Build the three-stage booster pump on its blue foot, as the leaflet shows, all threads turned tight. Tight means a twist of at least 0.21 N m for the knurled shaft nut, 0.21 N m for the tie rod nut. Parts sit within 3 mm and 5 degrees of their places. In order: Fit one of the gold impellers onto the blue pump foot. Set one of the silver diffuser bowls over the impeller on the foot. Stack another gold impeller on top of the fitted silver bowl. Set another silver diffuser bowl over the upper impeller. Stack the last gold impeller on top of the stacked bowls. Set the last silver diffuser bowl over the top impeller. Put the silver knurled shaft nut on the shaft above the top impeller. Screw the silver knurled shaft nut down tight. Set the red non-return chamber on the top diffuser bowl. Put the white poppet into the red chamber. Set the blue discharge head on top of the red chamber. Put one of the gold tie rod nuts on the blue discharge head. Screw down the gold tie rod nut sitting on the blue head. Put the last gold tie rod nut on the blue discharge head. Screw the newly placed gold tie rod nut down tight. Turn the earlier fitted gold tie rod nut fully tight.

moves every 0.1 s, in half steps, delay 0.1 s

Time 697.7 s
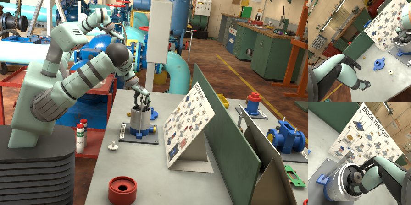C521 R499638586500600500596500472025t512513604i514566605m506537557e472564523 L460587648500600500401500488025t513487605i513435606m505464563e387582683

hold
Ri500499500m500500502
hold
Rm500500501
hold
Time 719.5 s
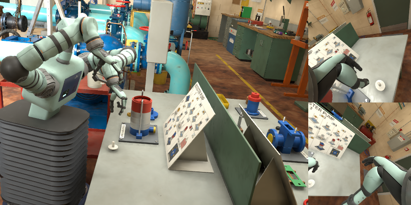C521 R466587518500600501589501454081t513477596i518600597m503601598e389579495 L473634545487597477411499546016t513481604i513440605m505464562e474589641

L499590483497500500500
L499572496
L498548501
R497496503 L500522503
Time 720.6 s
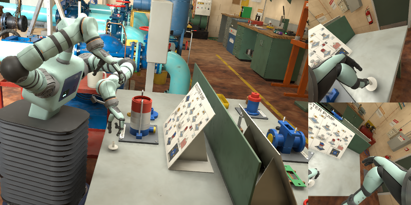C521 R466587519500600500589501454081t513477596i518600597m503601598e389579495 L473654541487596476411500546016t513481604i513440605m505464562e475603635

hold
R498496504
hold
hold
L497514505
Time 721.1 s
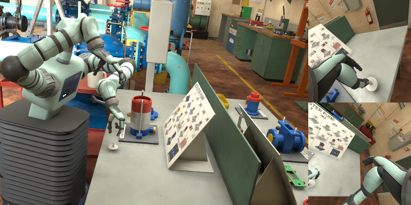C521 R466587519500600500589501454081t513477596i518600597m503601598e390578496 L473654541487596476411500546016t513481604i513440605m505464562e475603635

L497536505497500500500
L495542504
L497538503
L497530503
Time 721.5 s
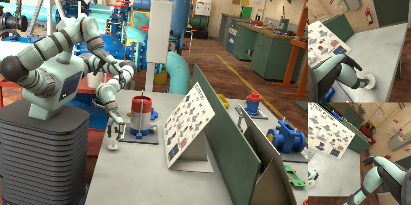C521 R466587519500600500589501454081t513477596i518600597m503601598e390578496 L473661541487596475411500546016t513481604i513440605m505464562e475607635

L497520503
L498510504
hold
hold
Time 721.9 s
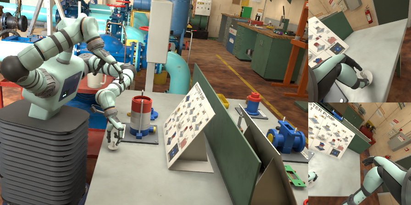C521 R466587519500600500589501454081t513477596i518600597m503601598e390578496 L473666541487596475411500546016t513481604i513440605m505464562e475610635

Lt500498500i500502500
Lt500495500i500505500
hold
Lt500495500i500505500
Lt500496500i500505500
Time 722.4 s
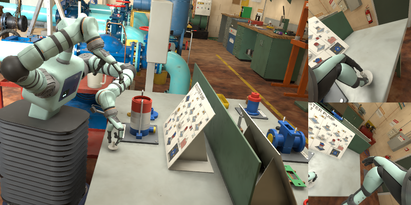C521 R466587519500600500589501454081t513477596i518600597m503601598e390578496 L473666542487596475411500546010t513477604i513444606m505464562e475610635

Lt500496500i500505500
Lt499496500i500506500
Lt499496500i500506500
Lt500496500i501506500
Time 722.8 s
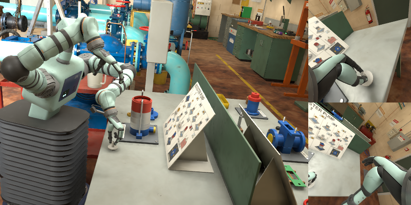C521 R466587519500600500589501454081t513477596i518600597m503601598e390578496 L473666542487596475411500546003t513473605i513450606m505464562e475610635

Lt501498499i501504499
Lt501492497i501508496m500500498
Lt501487495i502513494m500500497
Lt501486495
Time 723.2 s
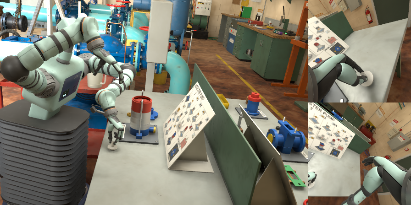C521 R466587519500600500589501454081t513477596i518600597m503601598e390578496 L473666542487596475411500546002t513473605i513452606m505464562e475610635

Lm500500497
Lm500500497
Lt502487496i502513495
Lm500500497
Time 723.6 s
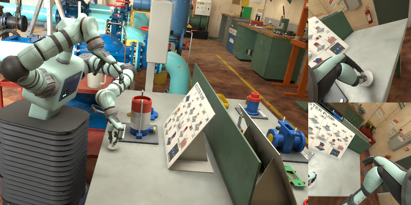C521 R466587519500600500589501454081t513477596i518600597m503601598e390578496 L473666542487596475411500546001t513471604i513452605m505464558e475610635

L498494501
L498476501
L498450501m500500498
L498422504
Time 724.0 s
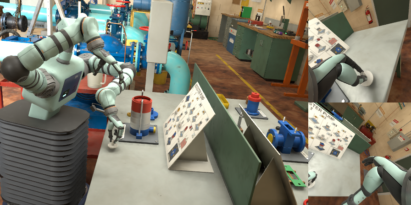C521 R466587519500600500589501454081t513477596i518600597m503601598e390578496 L473663541488596475411500546001t513471604i513452605m505463556e475609635

L499400506
L502390509500502500500m500499498e495438512
L507388515500504500500
L514392527500506500500
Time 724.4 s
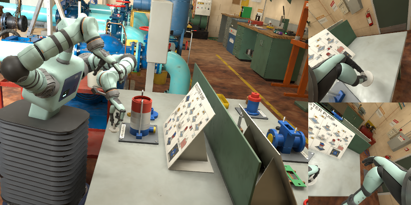C521 R466587519500600501589501454081t513477596i518600597m503601598e390578496 L473641542487596475412501547001t513471604i513452605m506463554e475597637

L522396539500508500500
L529404551500512500500
L535412562501514502500
L543422571501516502500
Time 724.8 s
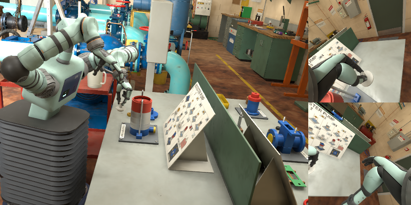C521 R466587519500600501589501454081t513477596i518600597m503601598e390578496 L479620552485596476415500553001t513471604i513452605m506462553e476587647

L546432578500518500500
L549440582500520500500
L550446583502520499500
L548470584502518499500
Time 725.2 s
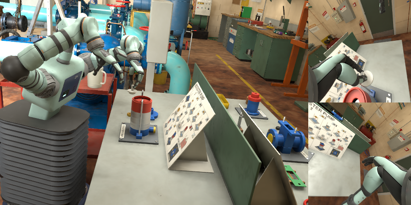C521 R466587519500600501589501454081t513477596i518600597m503601598e390579496 L490605569482596478424500565001t513471604i513452605m506462553e480585663

L548502584501518502500
L538544565501516502500
L520576538
L508574516500504500500
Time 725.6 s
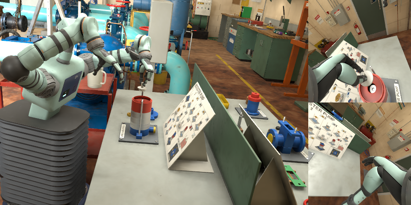C521 R466587519500600500589501454081t513477596i518600597m503601598e390579495 L499610584479596481433500574001t513471604i513452605m506462553e484592678

L501554504
L496528501
L496508501
hold
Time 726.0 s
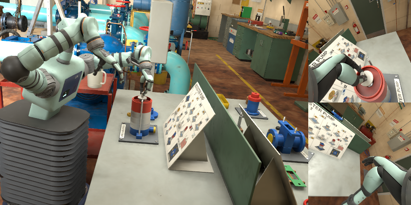C521 R466587519500600501589501454081t513477596i518600597m503601598e390579495 L500621585479596482434500575001t513471604i513452605m506462553e486600682

hold
hold
L498500504
L498504504502500499500
L500508503
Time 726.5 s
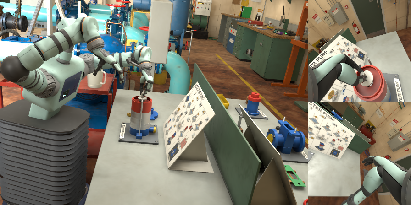C521 R466587519500600500589501454081t513477596i518600597m503601598e390579495 L500622585479596482433500575001t513471604i513452605m506462553e486601682

L500508503
L498508504
L497508503
L498508501
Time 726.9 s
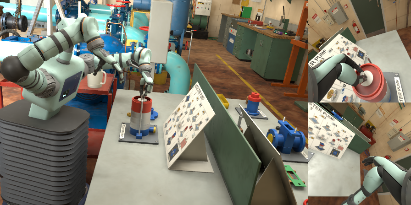C521 R466587519500600500589501454081t513477596i518600597m503601598e390579495 L500624585480596482434500575001t513471604i513452605m506462553e486602682

L500506503
L498504504
hold
hold
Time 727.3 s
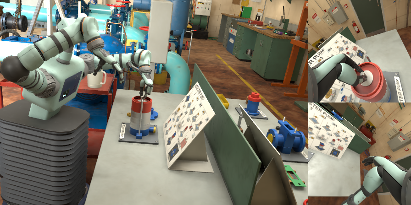C521 R466587519500600500589501454081t513477596i518600597m503601598e390579495 L500626585480596482433500575001t513471604i513452605m506462553e486603682

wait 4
L497498503
hold
L498498501
hold
Lt502491497i501508497
Lt500498499i500502499
Lt500501500i500499500
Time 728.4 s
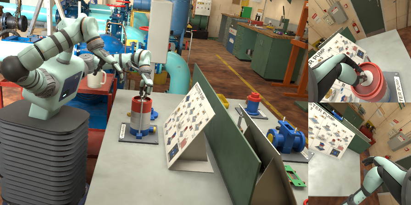C521 R466587519500600500589501454081t513477596i518600597m503601598e390579495 L500626585480596482433500575001t513471604i513452605m506462553e486603682

Lt500502500i500499500
Lt500502500i500498500
Lt500502500i500498500
Lt500505500i499494500m500500502
Lt500504500m500502504
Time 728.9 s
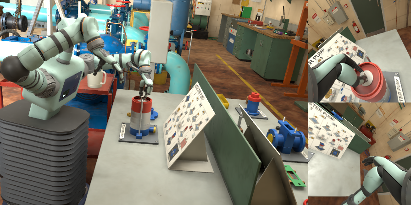C521 R466587519500600500589501454081t513477596i518600597m503601598e390579495 L500626585480596482433500575005t513474604i513450605m506462553e486603682

Lm500501506
Lt500501500i500498500m500500503
Lm500500502
Lm500500502
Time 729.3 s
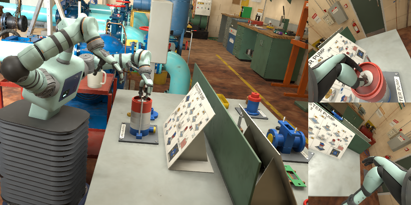C521 R466587519500600500589501454081t513477596i518600597m503601598e390579495 L500626585480596482433500575011t513478604i513444605m506464558e486603682

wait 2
L497472505t500504500i500496500m500500502
L500448513500498497500t500509500i500490500
L504434536502494496500t500515500i500485500m500500502
L507434562506490495500t500513500i500487500
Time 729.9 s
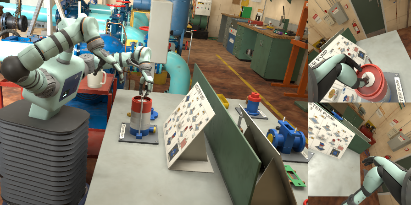C521 R466587519500600500589501454081t513477596i518600597m503601598e390579495 L500621586481596482433500574016t513481604i513441605m506464561e485600683

L510464585508486494500m500500501
L514498599508482491500
L517518605511482491500
L515526604512482493500
